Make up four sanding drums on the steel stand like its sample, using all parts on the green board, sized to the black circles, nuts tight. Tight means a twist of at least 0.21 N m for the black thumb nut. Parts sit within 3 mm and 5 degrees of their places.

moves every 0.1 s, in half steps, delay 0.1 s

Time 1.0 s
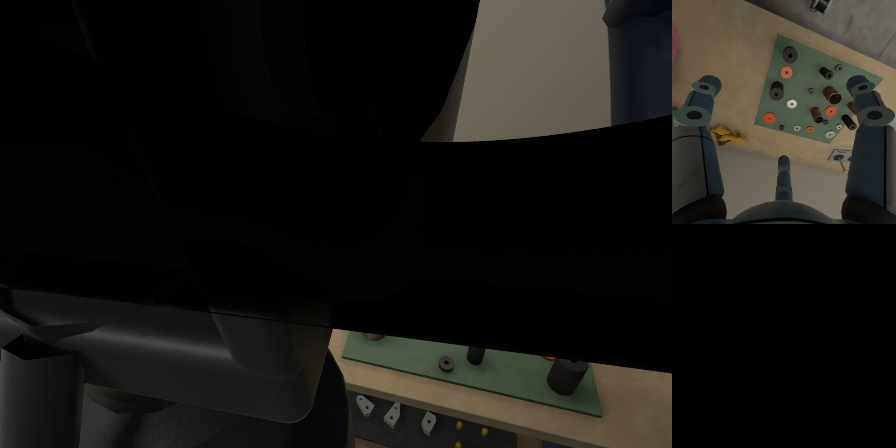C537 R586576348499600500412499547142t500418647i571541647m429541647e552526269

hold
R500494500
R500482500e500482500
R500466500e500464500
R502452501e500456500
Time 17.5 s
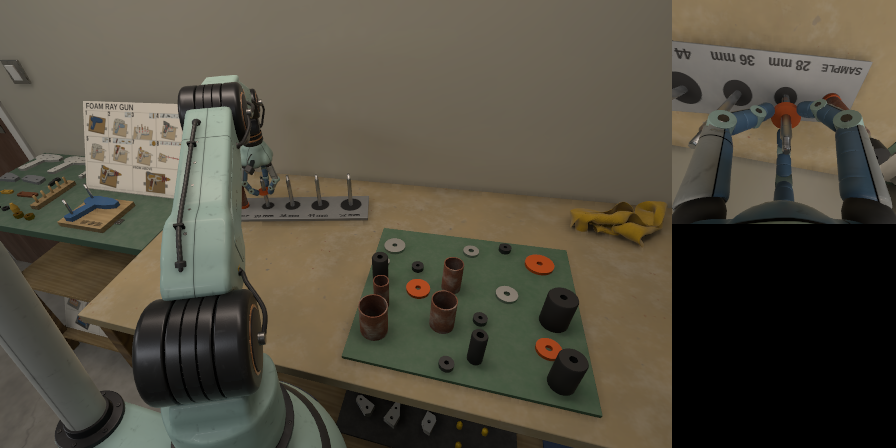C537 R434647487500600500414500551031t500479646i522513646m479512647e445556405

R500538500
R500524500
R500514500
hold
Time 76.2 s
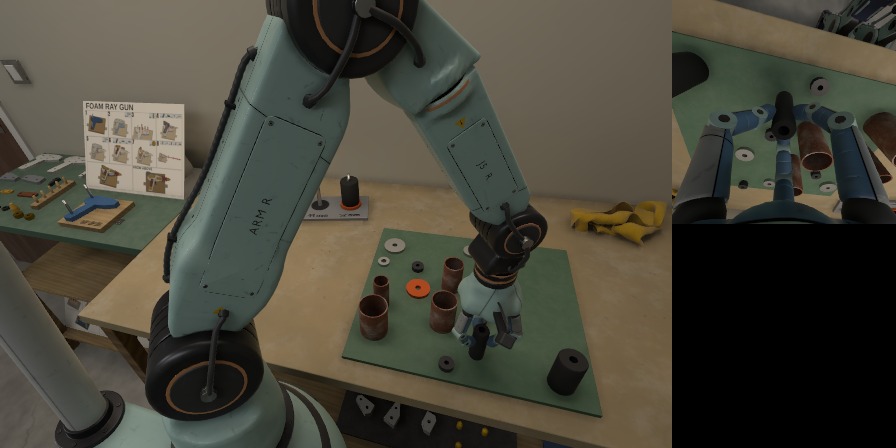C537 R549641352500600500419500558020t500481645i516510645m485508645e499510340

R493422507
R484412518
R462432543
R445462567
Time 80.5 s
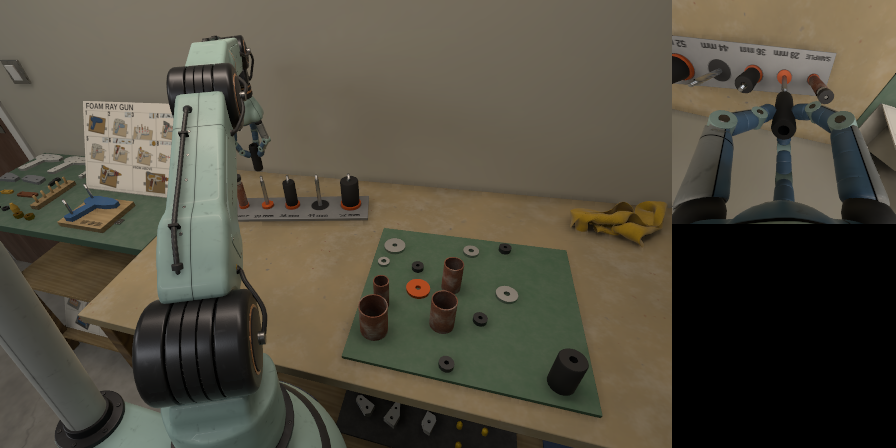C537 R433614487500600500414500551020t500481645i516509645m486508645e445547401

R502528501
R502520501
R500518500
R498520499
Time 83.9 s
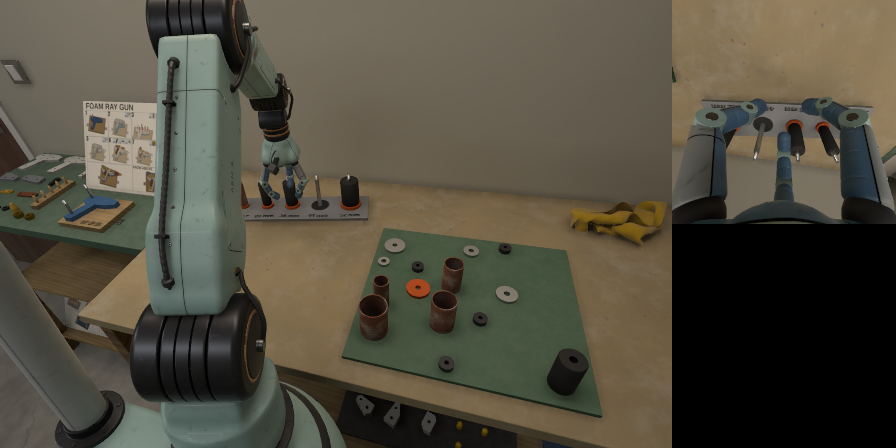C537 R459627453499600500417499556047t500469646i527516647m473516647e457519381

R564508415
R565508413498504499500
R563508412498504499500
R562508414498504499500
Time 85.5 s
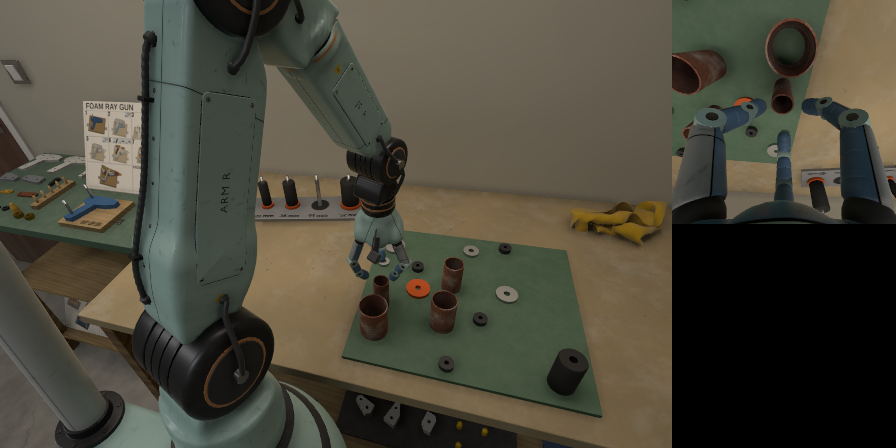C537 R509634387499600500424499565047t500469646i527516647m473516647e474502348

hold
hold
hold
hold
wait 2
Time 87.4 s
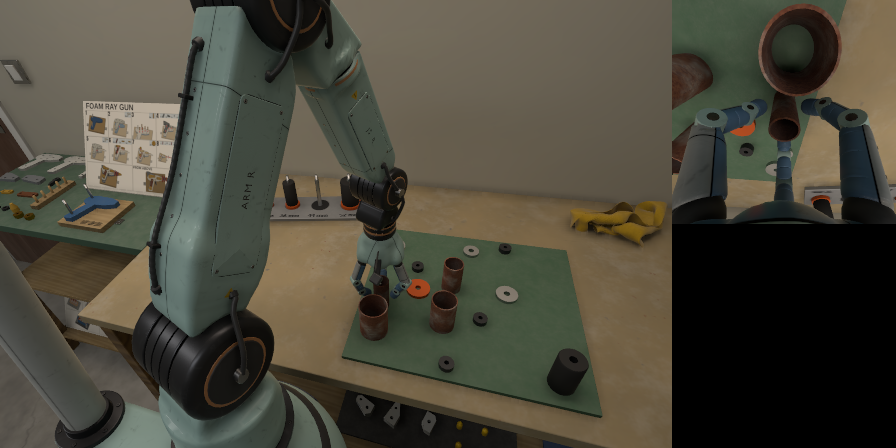C537 R510647387500600500424500565042t500471646i525515647m475515647e481508357

Rt500505500i495497500m505497500
Rt500505500i495497500m505497500
Rt500505500i495497500m505497500
Rt500502500i499499500m505497500
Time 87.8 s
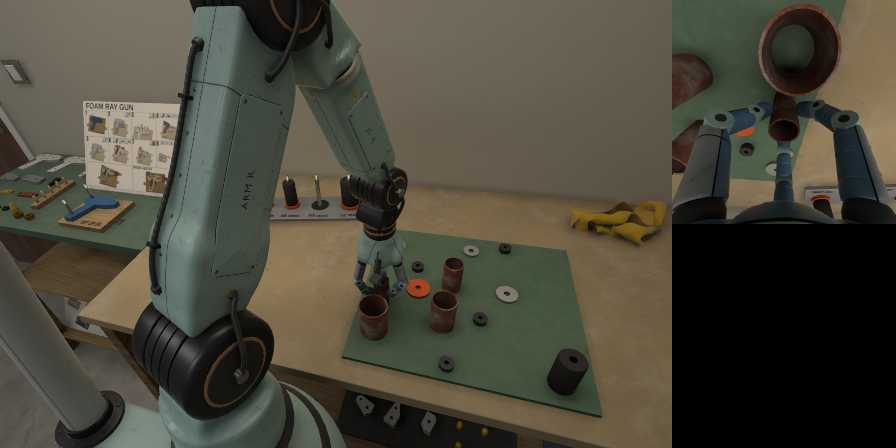C537 R510647387500600500424500565031t500477647i520512647m480511647e481508357

Rt500503499i495497498m505497498
Rt500510496i487492493m512493494
Rt500515493i480489489m517490489
Rt500512495i484491492m514492493
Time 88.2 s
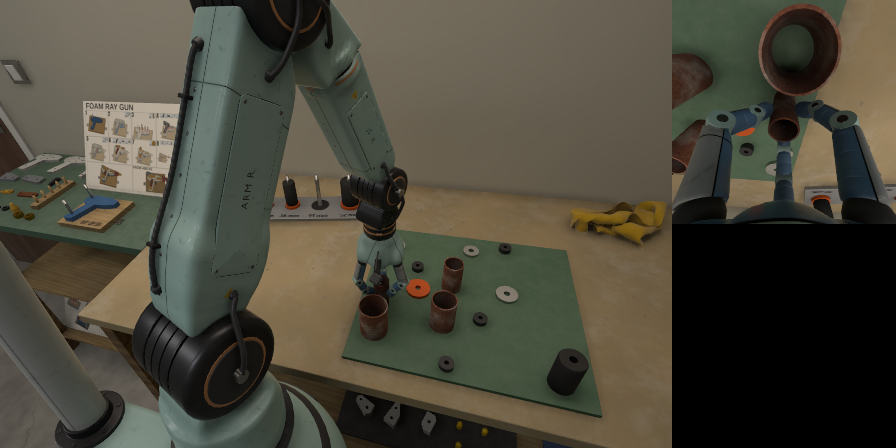C537 R510647387500600500424500565027t500478647i519511647m482510647e481508357

R500496500i485491493m513493493
R500490500
R500482500
R500474500
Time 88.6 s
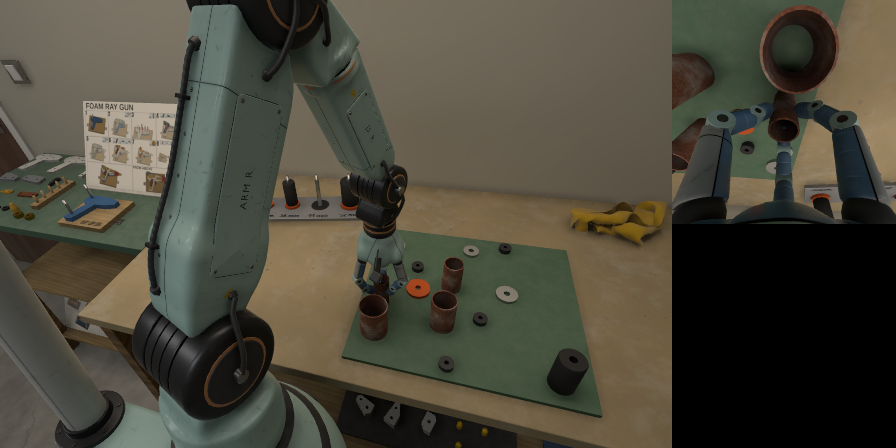C537 R510645387500600500424500565027t500478646i519511646m482510646e481507356

R500454500
R498436499
R492418509
R484412523t500513494i484489491m515492492
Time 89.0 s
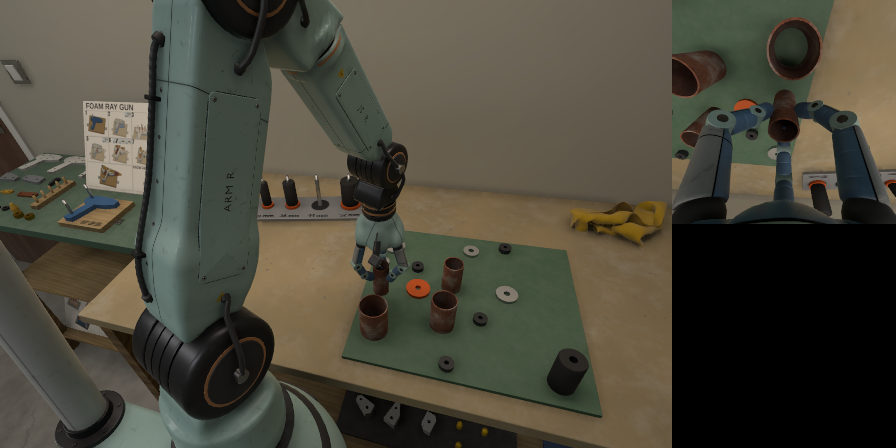C537 R509634388500600500424500565027t500478646i519511646m482510646e475503349

R464432551500498500500t500514493i482488490m517491491
R444464576500496500500t500516493i480487489m519490490
R436484590499496502500
R434492593501496503500
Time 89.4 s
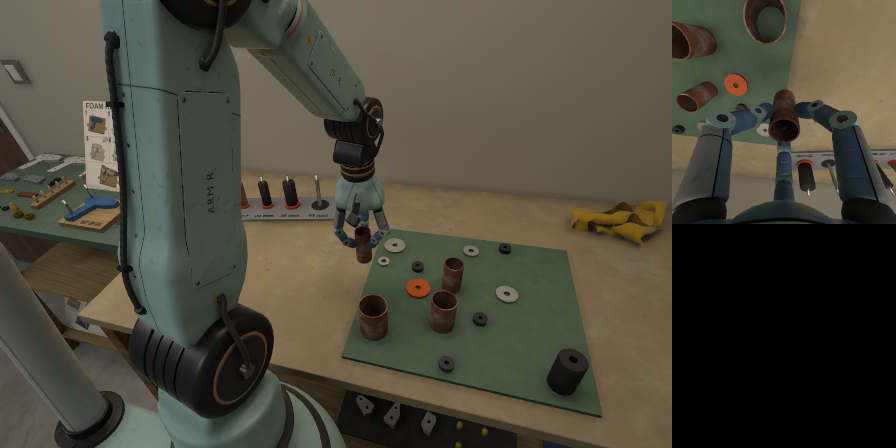C537 R500621400501600500423501563026t500479646i519511646m483510646e467499344

R434496589502496501500
R434496589502496501500
R433496590502494501500
R433496590
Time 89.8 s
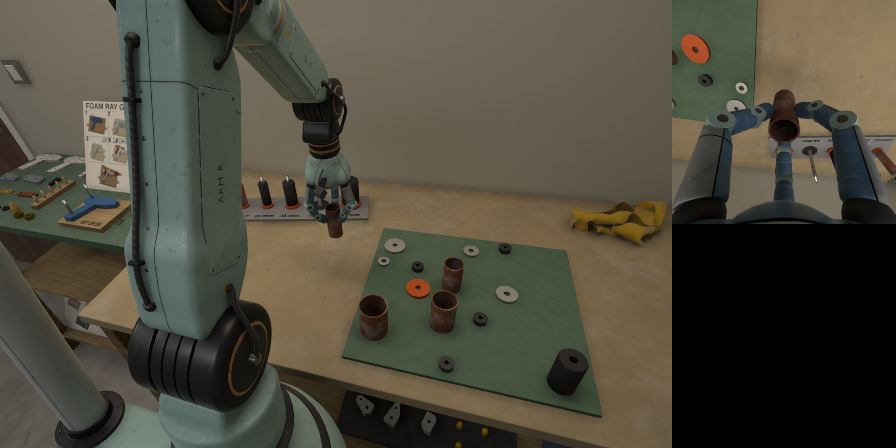C537 R485620419501600500421501561026t500479646i519511646m483510646e465502353

R433494590501496503500
R433494590501496503500
R435496591502496501500
R435496591502494501500
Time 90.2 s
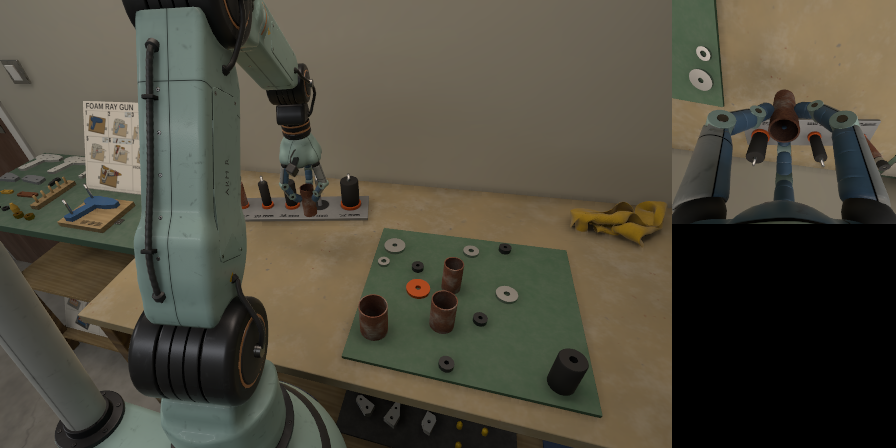C537 R470618439500600499419501558026t500479646i519511646m483510646e462508365

R434494589
R434494589502496501500
R433496590502496501500
R436496590502496501500
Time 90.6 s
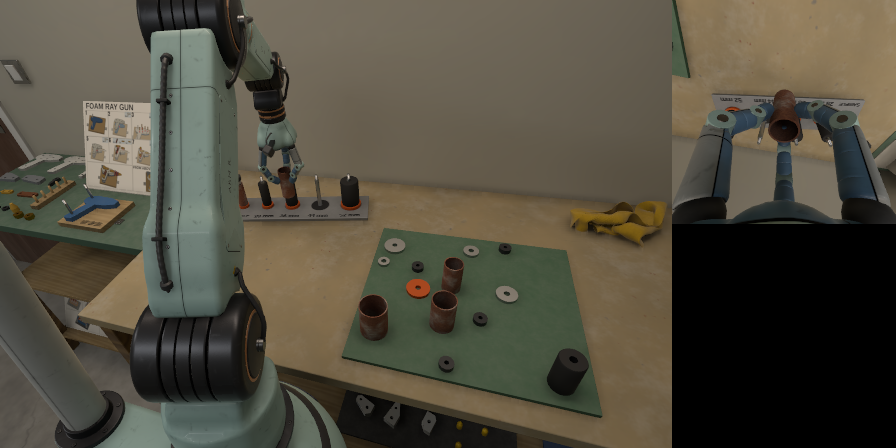C537 R455617458500600499417501555026t500479646i519511646m483510646e457517378

R437496588502494501500
R435496587
R441496581502496501500
R449498572
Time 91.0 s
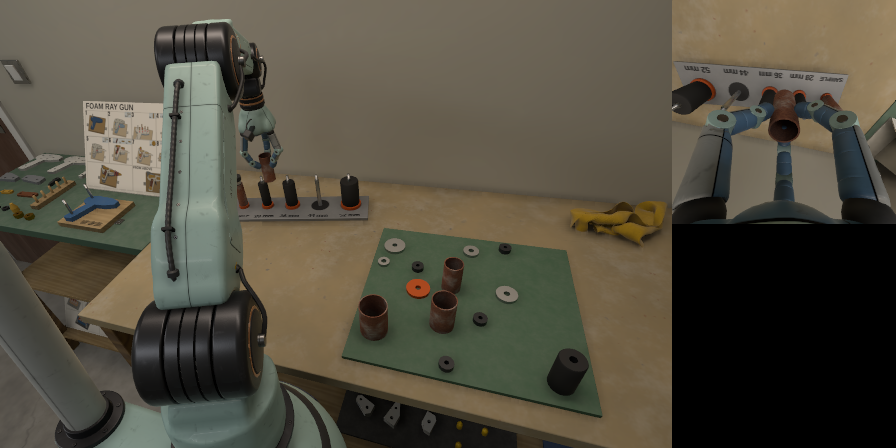C537 R441616477500600499415501553026t500479646i519511646m483510646e450531392

R463500553502498501500
R477500533503498499500
R489500514t500513494i483489491m515491492
Rt500511495i486490493m512493494
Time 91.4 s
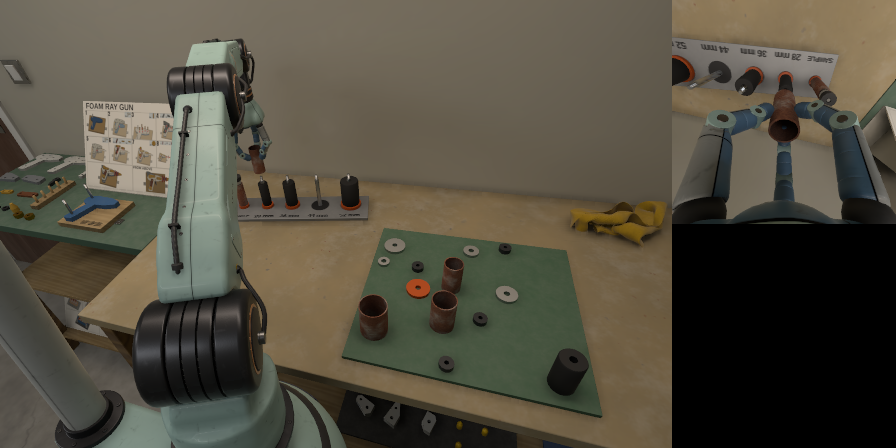C537 R433616487500600500414501551026t500479646i519511646m483510646e445547401

hold
hold
hold
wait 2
R502520501
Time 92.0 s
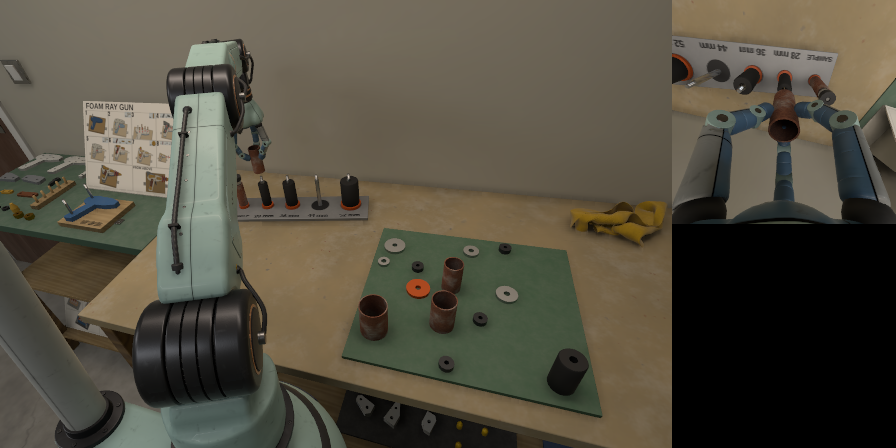C537 R433616487500600500414500551027t500478646i519511647m483510646e445547401

R502542501
R500544500
R500536500
R500526500
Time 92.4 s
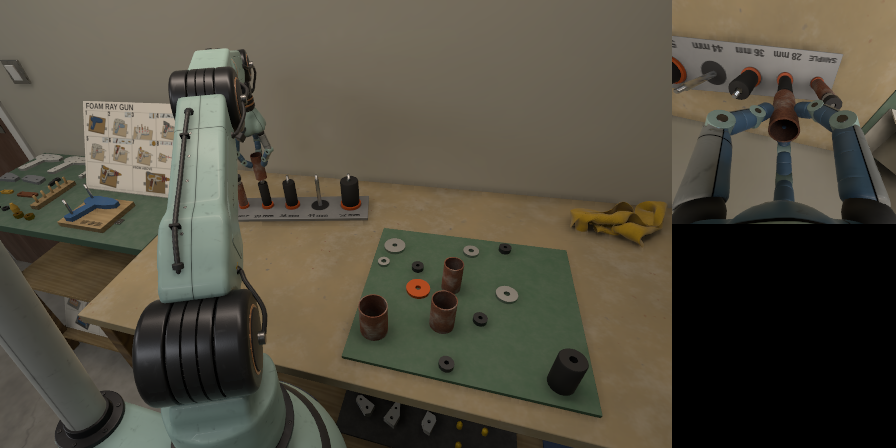C537 R433622487500600500414500551027t500478646i519511647m483510646e445548402

R500520500
R499528502
R499542502
R500558500
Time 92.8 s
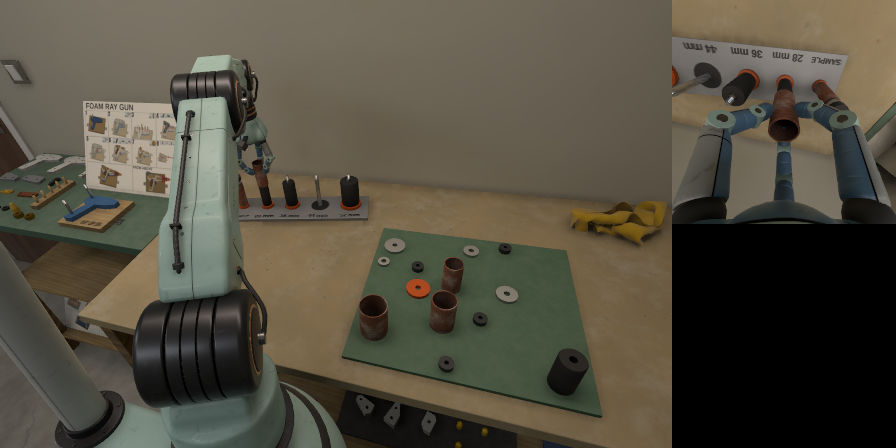C537 R433628487500600500414500551027t500478646i519511647m483510646e445550403

R500570500
R500558500
R500538500
R500522500
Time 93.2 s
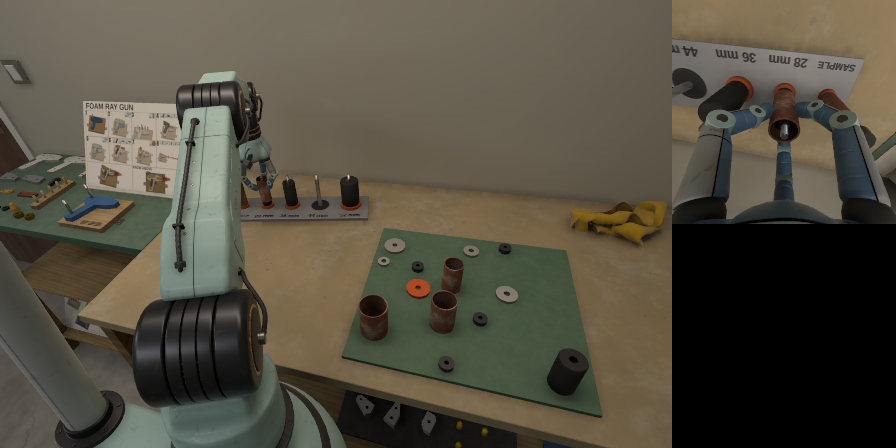C537 R433642488500600500414500551027t500478646i519511647m483510646e445555405

R500514500
hold
hold
Rt501509496i488492494m510494495
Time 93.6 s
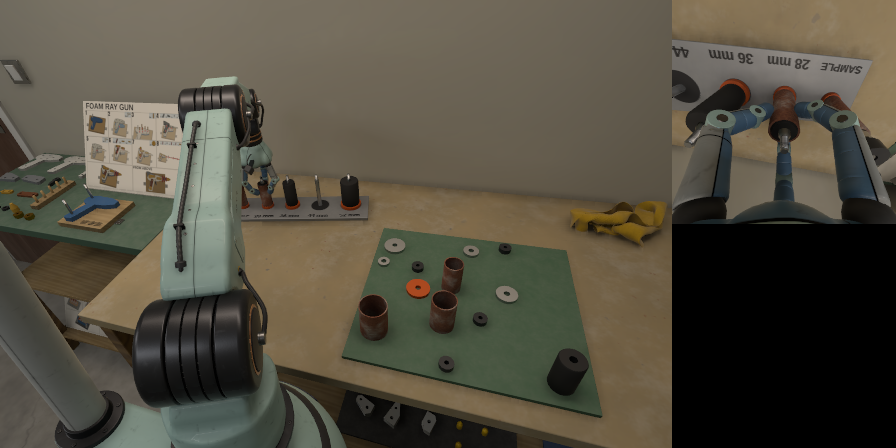C537 R433645488500600500414500551027t500478646i519511646m482510646e445556405

R500500500t500503499i496497499m503498499
R500498500t500499500i501501500m499501500
R500494500t500497500i503502500m497502500
R500486500t500495500i504502500m496502500
R500476500t500486500i511506500m487507500
R500460500t500489500m489506500
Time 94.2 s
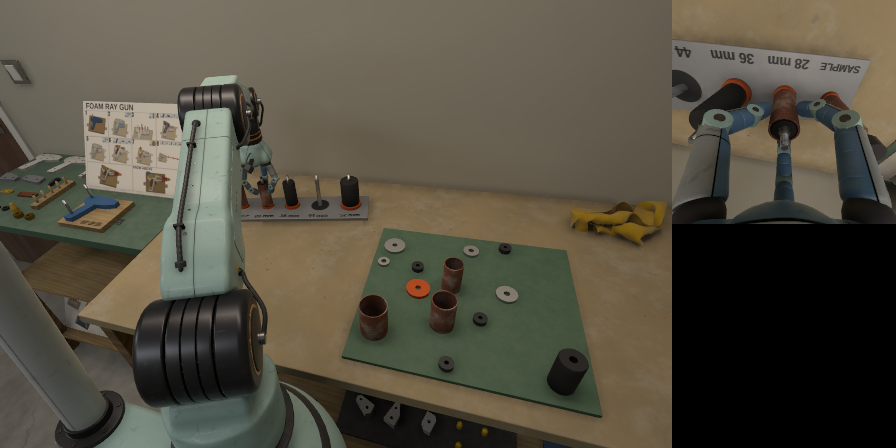C537 R433643487500600500414500551033t500475646i522513647m480512646e445555405

R502442497t500493500i507504500m492505500
R516428486
R534428471
R559452454
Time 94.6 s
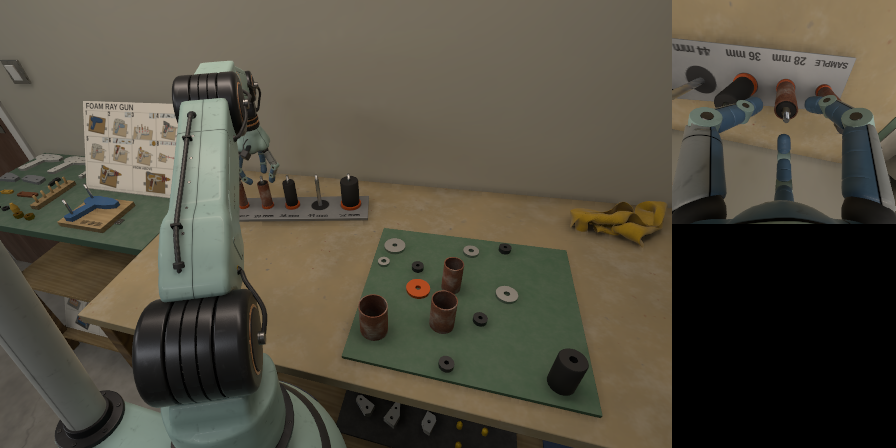C537 R435631486500600500414500551055t500464646i531518647m469518646e446549402

R575484438
R581500432
R581504432
R583506433
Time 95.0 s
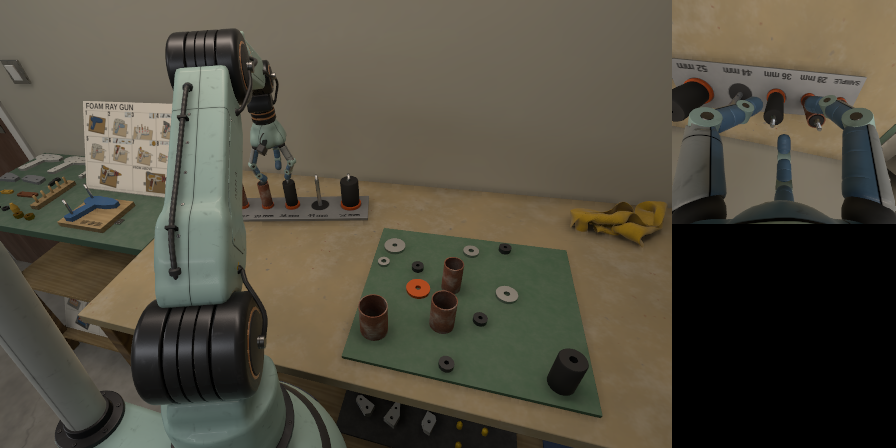C537 R450626474500600501414500551055t500464646i531518647m469518646e454532393

R583508433
R583508433
R584506432
R581506432
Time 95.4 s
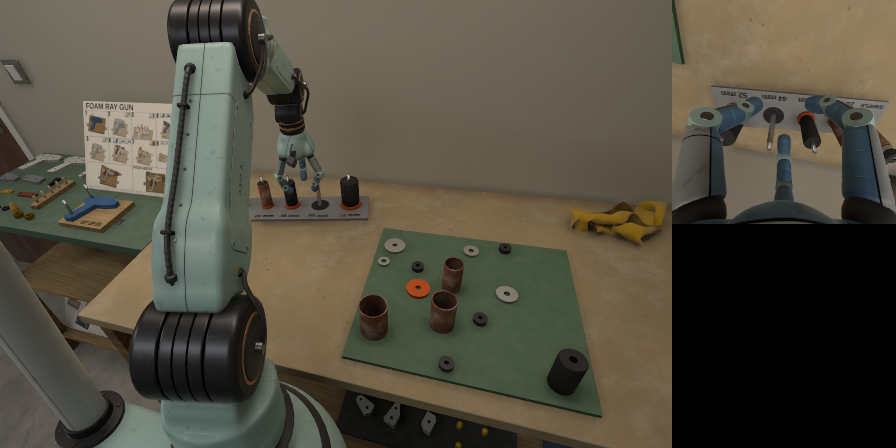C537 R469627460500600501414500551055t500464646i531518647m469518646e462522383

R581506432
R581506432
R581508432
R581508432
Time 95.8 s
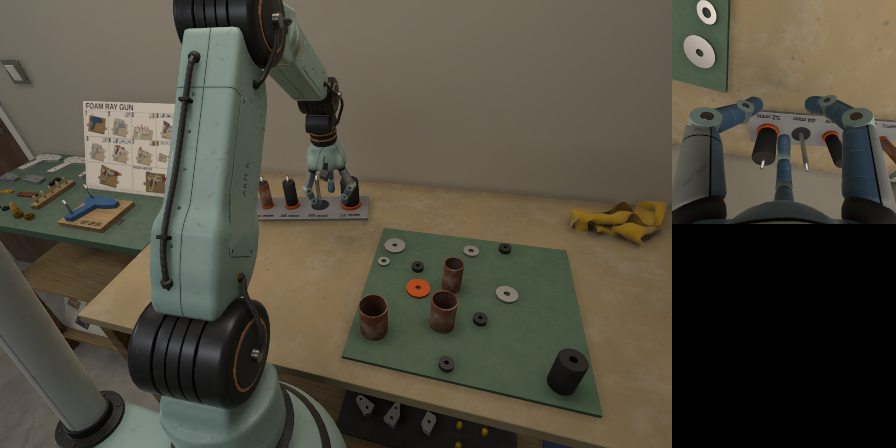C537 R487629445500600501414499551055t500464646i531518647m469518646e469516375

R582506435498500499500
R583506433
R583506433
R581506432
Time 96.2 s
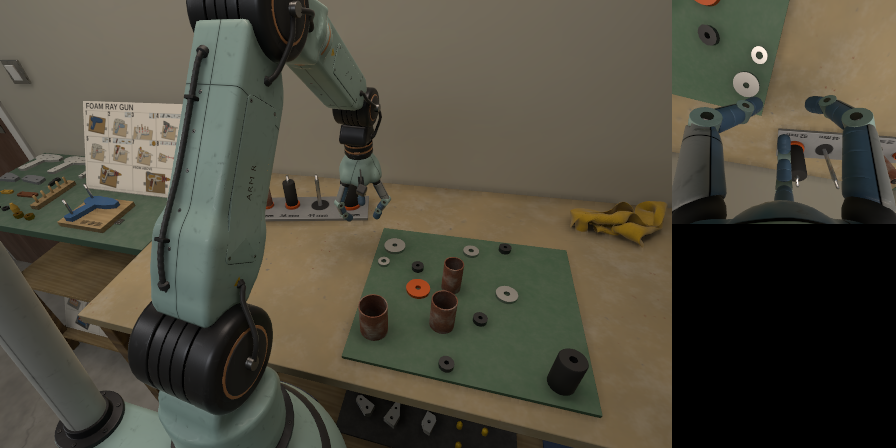C537 R505630430500600501414499551055t500464646i531518647m469518646e476513369

R581508432
R581508432
R582508431
R582508431
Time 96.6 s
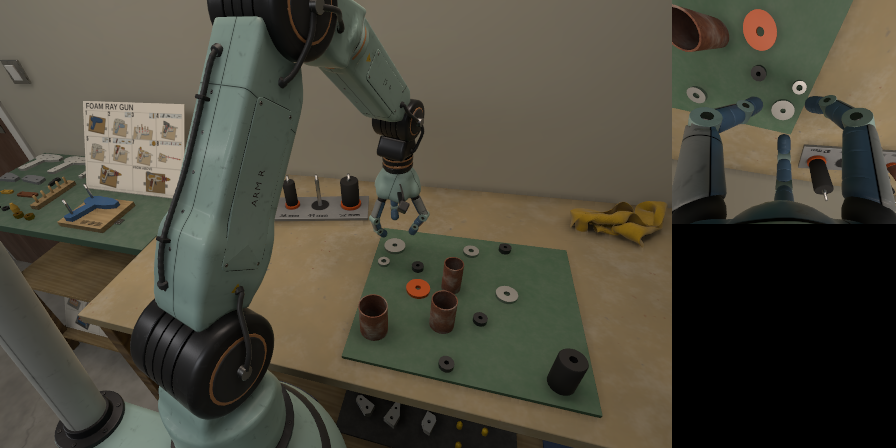C537 R524632416500600501414499551055t500464646i531518647m469518646e484512363

R581506432
R573506442
R562506449498500499500
R546504463
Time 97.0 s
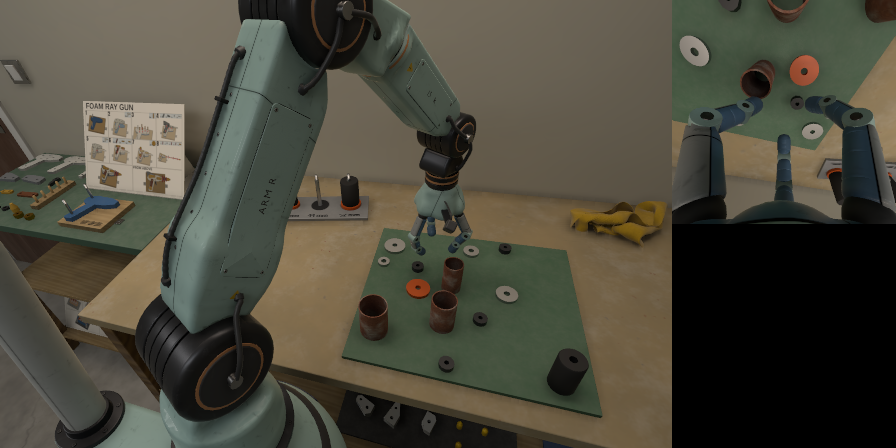C537 R541633402499600501414499551055t500464646i531518647m469518646e492513359

R528502477
R515500488
hold
hold
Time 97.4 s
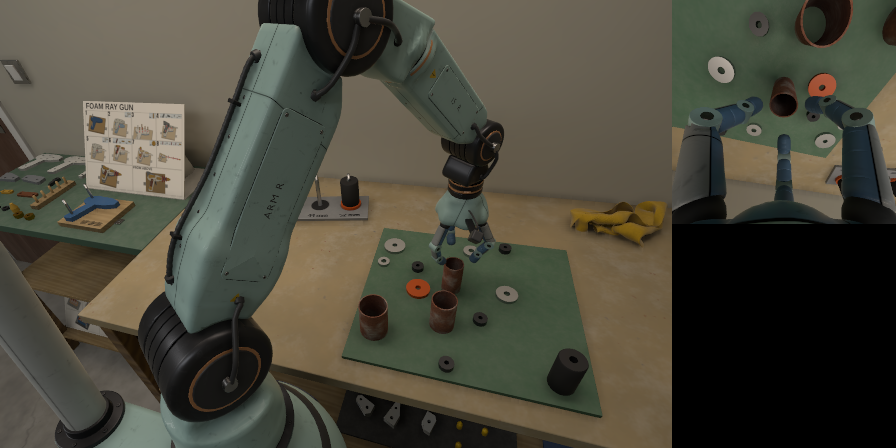C537 R549634396500600500414499551055t500464646i531518647m469518646e496514357

hold
hold
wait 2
R500518500
R500536500
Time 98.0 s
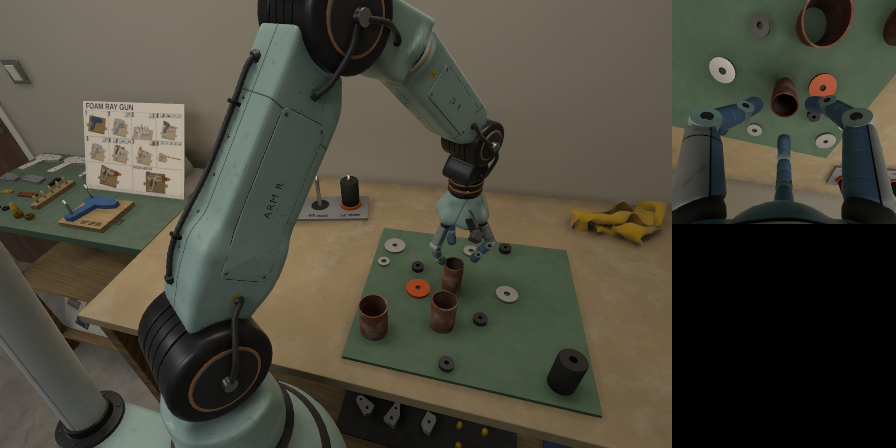C537 R549634396500600500414500551055t500464646i531518647m469518646e496514357

R499548502
R499550502
R500542500
R500526500
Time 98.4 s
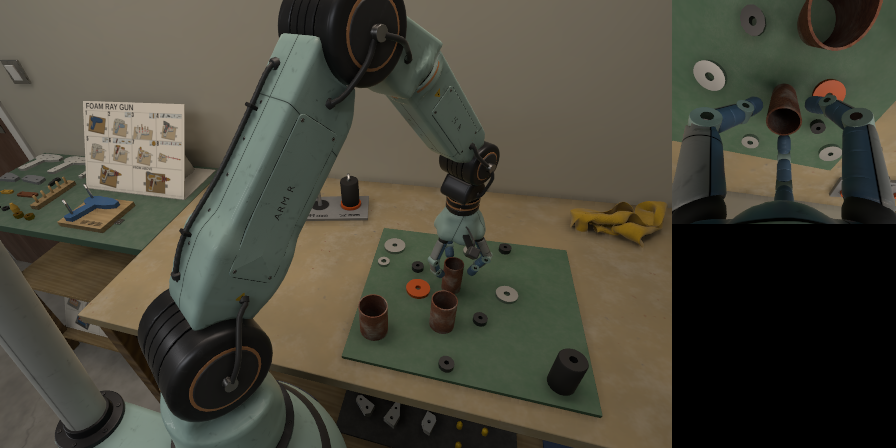C537 R549644396500600500414500551055t500464646i531518647m469518646e499519360

R500512500
hold
hold
Rt500505500i495497499m504498500
hold
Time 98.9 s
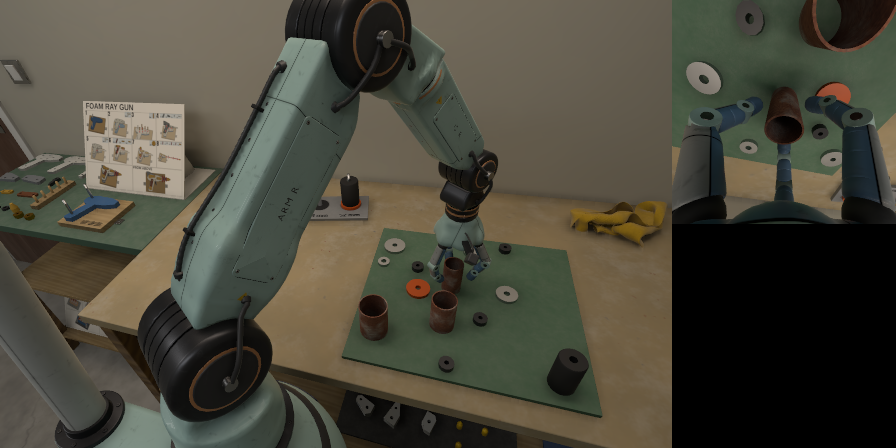C537 R549647396500600500414500551055t500464646i531518647m469518646e501520361

Rt500505500i495497500m504498500
Rt500505500i496498500m504498500
Rt500505500i496498500m504497500
Rt500505500i496498500m504497500
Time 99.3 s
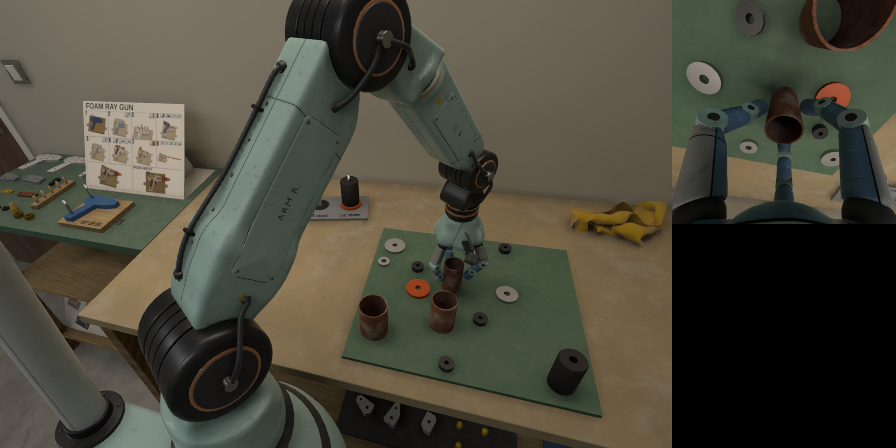C537 R549647396500600500414500551043t500471646i525514647m474515646e501520361

Rt500505500i496498500m504497500
Rt500499500i501500500m504498500
Rt500503499i496497499m503498499
Rt500509496i488493495m511494495
Rt500513495i484491493m514492493
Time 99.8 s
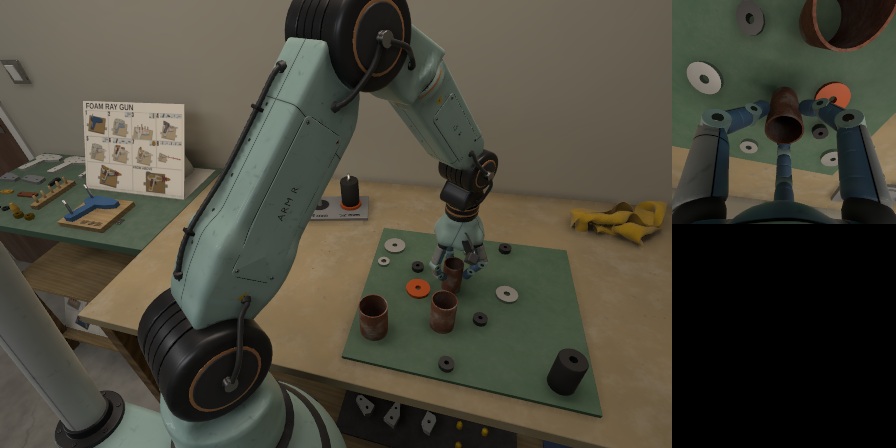C537 R549647396500600500414500551038t500473647i524514647m477513647e501520361

hold
hold
R500496500
R500492500m512493495
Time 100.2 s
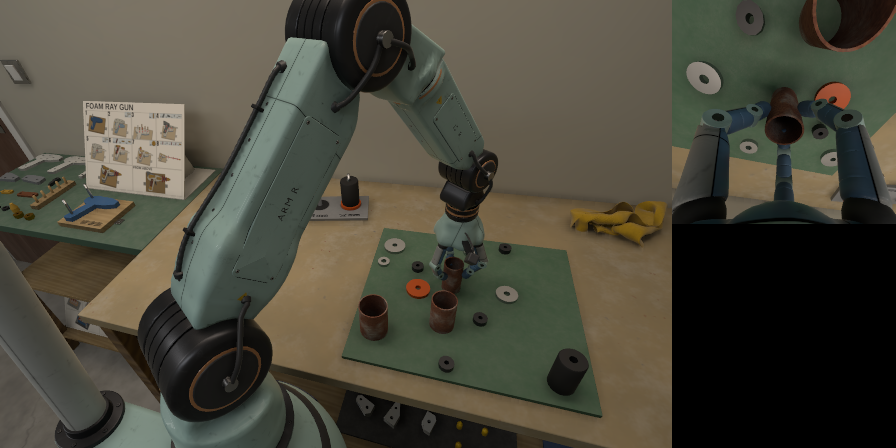C537 R549647396500600500414500551035t500475646i522513646m478512646e501520361

R500484500
R500472500
R500454500
R499438502
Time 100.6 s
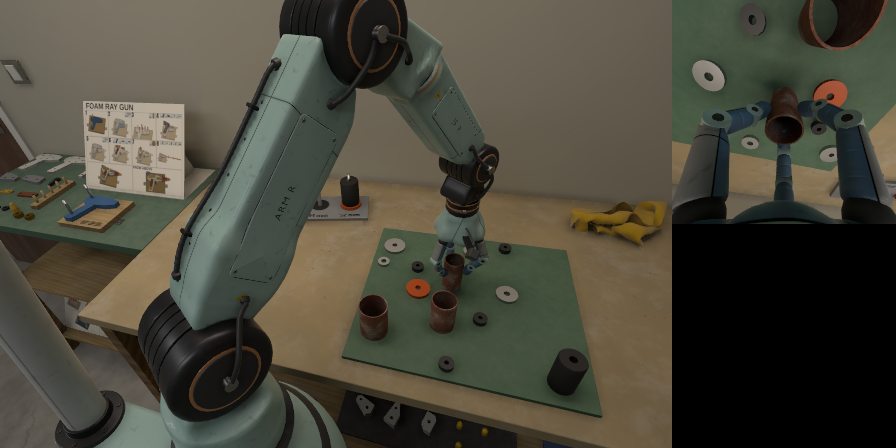C537 R549643396500600500414500551035t500475646i522513646m478512646e499518360

R491422506
R481414516
R460434539t500513495i484490492m515492493
R437460560t500514494i482489491m517491492
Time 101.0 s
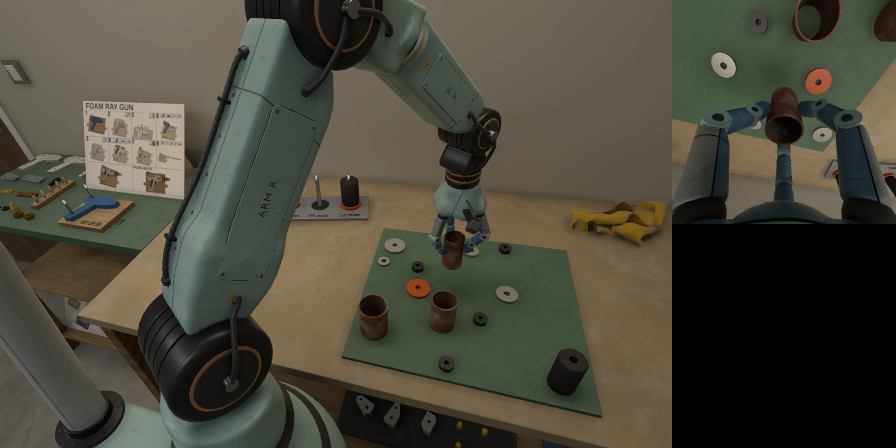C537 R547627398500600500414500551035t500475646i522513646m478512646e492512355

R427482573t500516494i480487490m518489491
R425492573t500514494i482489491m516490492
R425494573t500516494i481487490m518489491
R424494575t500513495i484489492m516491493
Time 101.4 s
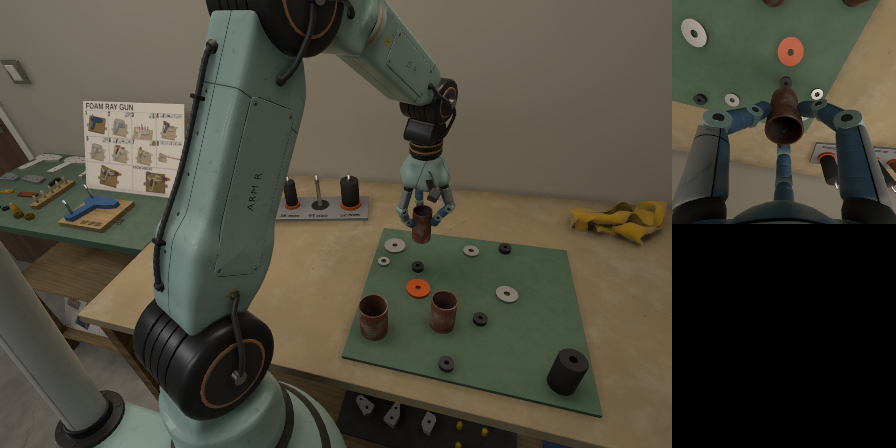C537 R531621412500600500414501551034t500475646i522513646m478512646e484509358

R423494572t500515494i482488491m518490492
R425494573t500513495i484489492m515492493
R424494575t500515494i482488491m517490492
R425494573t500513495i483489492m515491493
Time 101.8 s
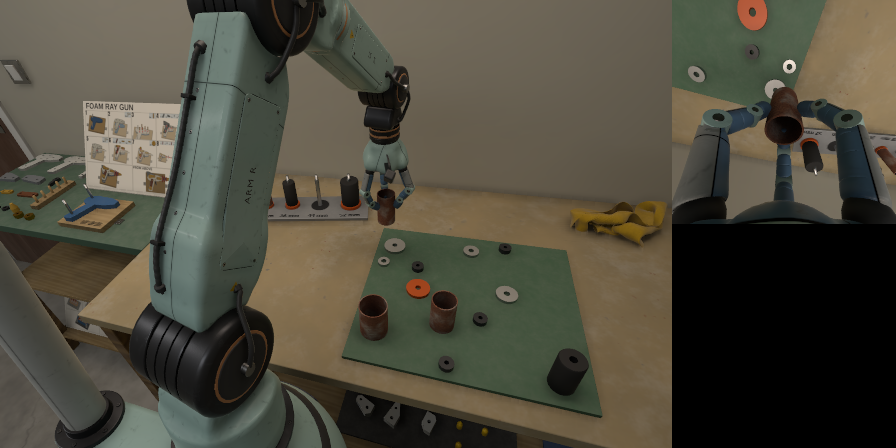C537 R514620428500600499414501551034t500475646i522513646m479512646e478511364

R425494573t500515494i481488491m517490492
R423494572t500513495i483489492m515491493
R425496573t500515494i482488491m517490492
R425494573t500514495i484489492m515491493
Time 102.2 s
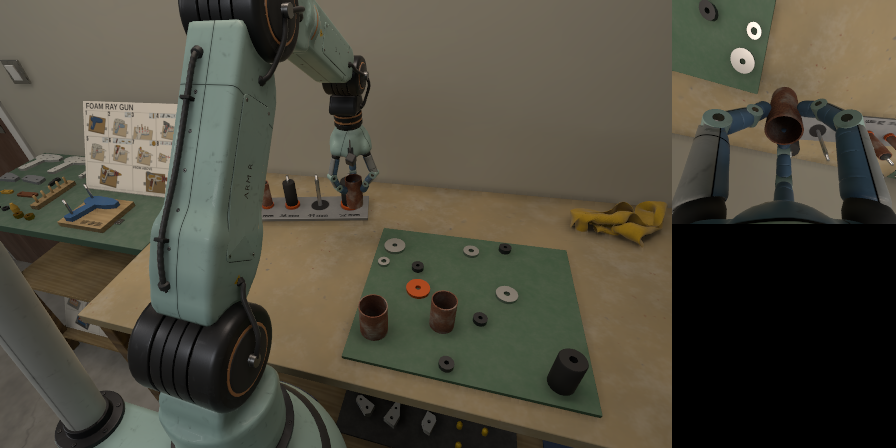C537 R497618444500600499414501551034t500475646i522513646m478512646e472514372

R425494573t500512495i486490493m513493494
R425494573t500514495i484489492m515491493
R423496572t500515494i481488491m517490492
R423496572t500514495i483489492m515491493
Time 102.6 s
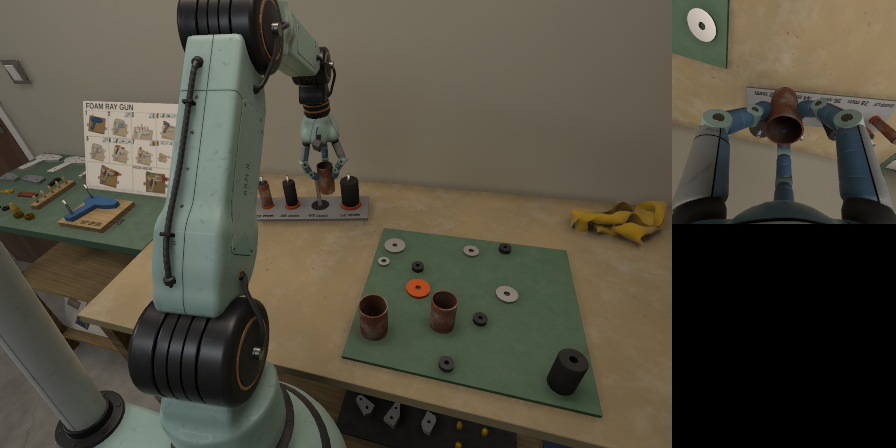C537 R480617460500600499414501551034t500475646i522513646m479512646e466521381

R424496575t500515494i482488491m517490492
R425496573t500516493i481488490m518490491
R433498564
R443500554
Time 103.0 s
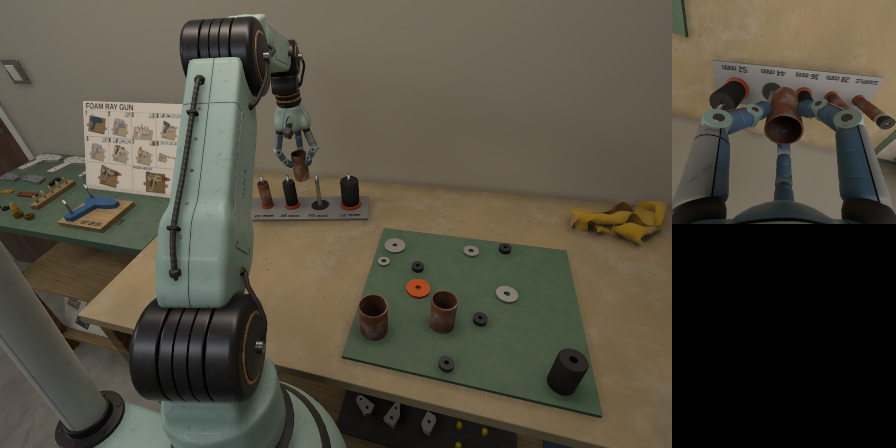C537 R463616476500600499414501551034t500475646i522513646m479512646e459532392

R459500540
R473500526t500514494i483489491m516490492
R487500513t500513495i485490493m514492494
R498500503502500501500t500511496i487491494m512493495
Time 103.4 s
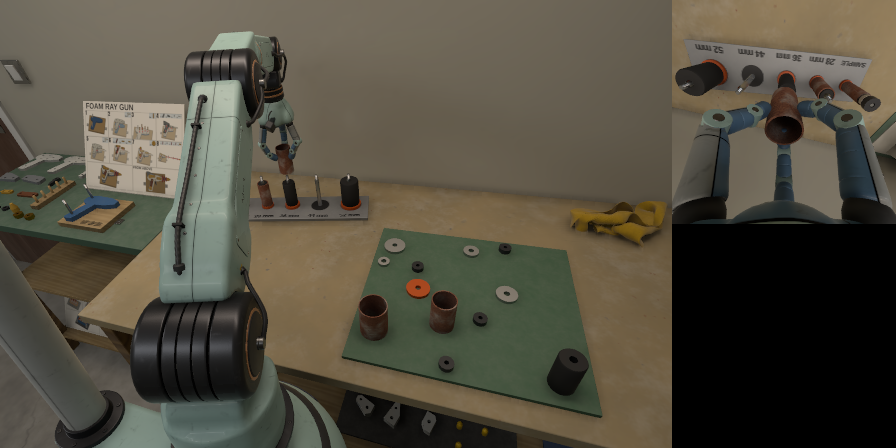C537 R453616485500600499414501551034t500475646i522513646m479512646e454542399

hold
hold
hold
hold
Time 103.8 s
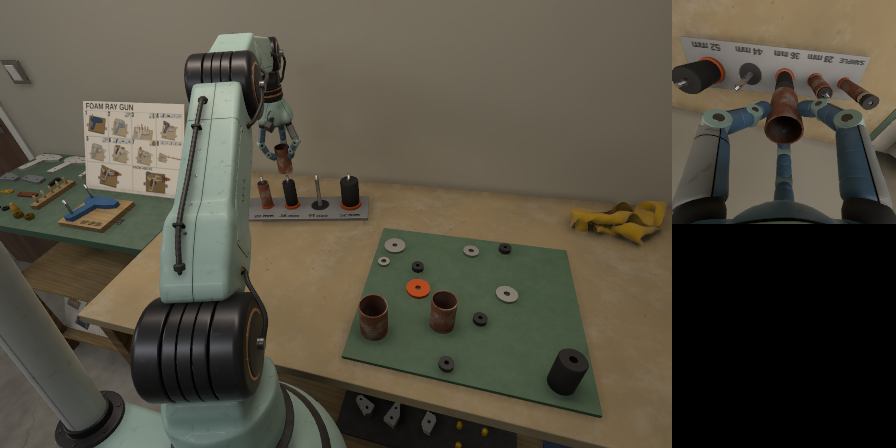C537 R452616485500600500414500551035t500475646i522513646m478512646e454542399

hold
R500522500
R500542500
R501544503
R501534503
